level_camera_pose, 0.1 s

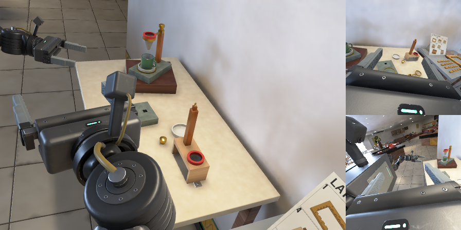R -118 252 345, -54 7 84, 84 5 53, 110. L -257 483 901, 99 8 -6, -6 -3 -100, 107. Base. Camera 1567, 8 61 79, 99 -13 0
R471563336446507584584505553110 L436621475599508494494497400107 B500500500

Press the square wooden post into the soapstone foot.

L445626471599516498499497400067
